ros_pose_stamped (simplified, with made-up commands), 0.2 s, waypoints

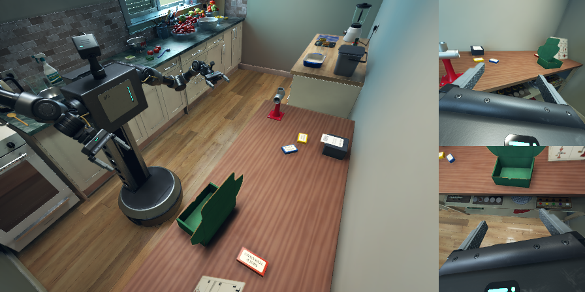R 460 -308 287, 66 19 -73, 26 -96 -1, 110. L 497 510 250, 85 -51 -7, -52 -85 -7, 110. Base. Camera 1117 -600 883, -37 62 -69, 88 48 -4
right_pose: {position: {x: 0.4604, y: -0.3078, z: 0.2869}, orientation: {x: -0.922, y: -0.121, z: -0.363, w: 0.055}}
right_gripper: {position: 0.1100}
left_pose: {position: {x: 0.4965, y: 0.5101, z: 0.2498}, orientation: {x: 0.697, y: -0.222, z: 0.663, w: 0.159}}
left_gripper: {position: 0.1100}
base: {forward: 0.0000, left: 0.0000, turn_left: 0.000}

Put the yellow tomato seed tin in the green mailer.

right_pose: {position: {x: 0.4606, y: -0.3068, z: 0.2868}, orientation: {x: -0.923, y: -0.121, z: -0.363, w: 0.054}}
left_pose: {position: {x: 0.4966, y: 0.5114, z: 0.2491}, orientation: {x: 0.697, y: -0.221, z: 0.663, w: 0.159}}
base: {forward: -0.0556, left: 0.0029, turn_left: -0.115}
